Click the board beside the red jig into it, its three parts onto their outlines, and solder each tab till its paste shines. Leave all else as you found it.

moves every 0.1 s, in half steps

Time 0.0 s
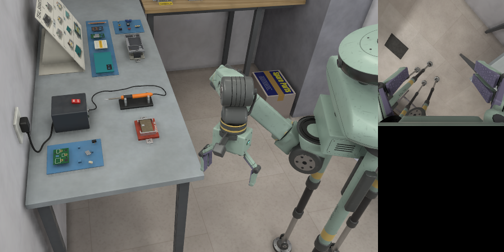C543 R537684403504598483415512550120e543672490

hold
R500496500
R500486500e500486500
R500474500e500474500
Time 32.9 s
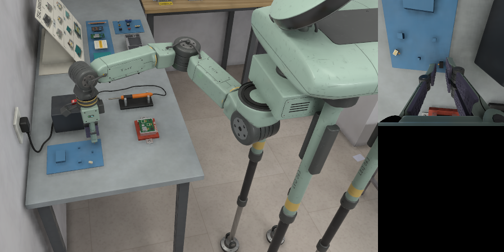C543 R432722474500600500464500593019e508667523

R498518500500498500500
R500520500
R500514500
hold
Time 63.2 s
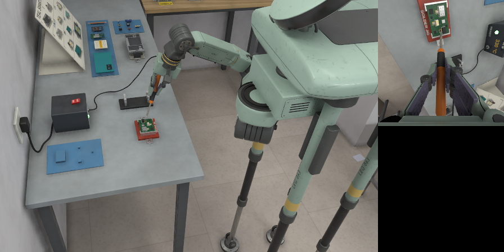C543 R482701515465593512407465493015e575689539

R496514503
R500512500
R500506500
hold
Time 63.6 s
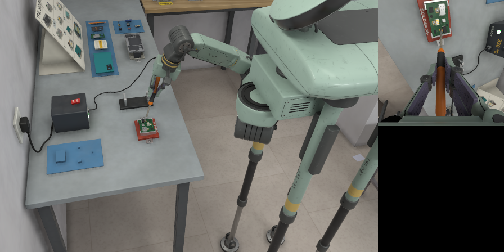C543 R482702515464593511407465493015e575691539

hold
hold
hold
hold
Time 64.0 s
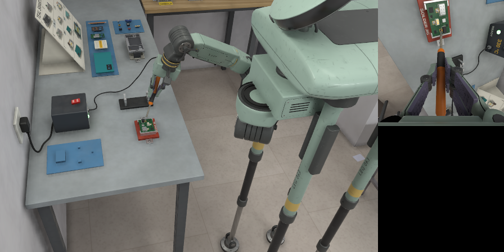C543 R482702515464593511407465493015e575691539

hold
hold
hold
hold
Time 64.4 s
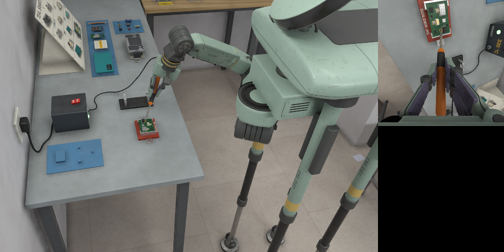C543 R482702515464593511407465493015e575691539

hold
hold
hold
hold
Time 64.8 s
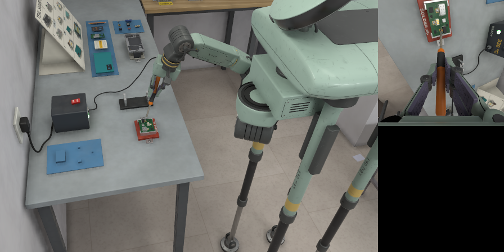C543 R482702515464593511407465493015e575691539

hold
hold
hold
hold
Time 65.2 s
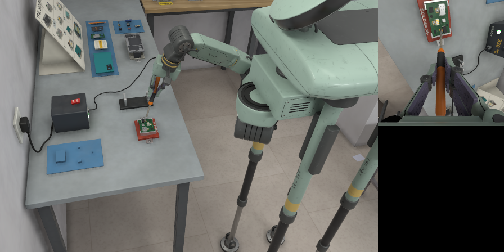C543 R482702515464593511407465493015e575691539

hold
hold
hold
R498488500498504502500
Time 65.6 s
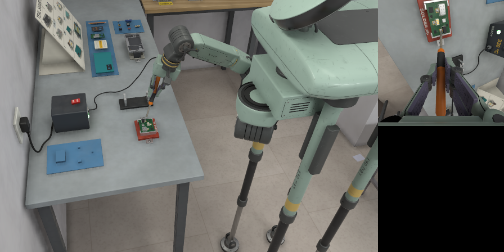C543 R482702515464593511407465493015e575691539

R494474503495510505500
R489474508484522511500
R484486513473534517500
R479500518465544521500e500558490
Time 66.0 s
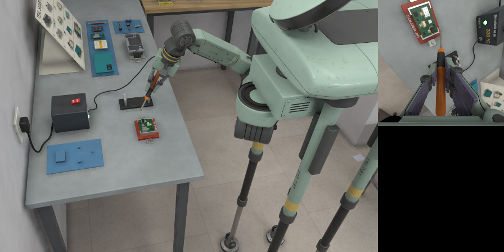C543 R479698517458590506411457516015e575692539

R472508522461548522500e495572487
R468516522457550522500
R468520524455550521500
R468524524453548519500
